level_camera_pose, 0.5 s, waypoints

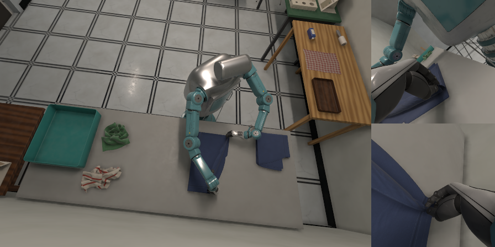R 255 1358 46, -37 93 3, 80 33 -50, 0, tips 17 44 122, 28 54 124, 4 57 124. L 440 1357 464, -40 92 4, 91 40 -9, 0, tips 13 -44 121, 21 -53 124, 5 -56 125. Base. Camera 2195, 6 92 38, 100 -6 0
R564840262463593503580533450000t500500500i500500500m500500500 L610839366460592504591540491000t500500500i500500500m500500500 B500500500

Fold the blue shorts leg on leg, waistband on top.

R564842261462592503580534450000t502524487i492484492m500492496 L610841366460592504591540491000t506478489i498517492m500511494
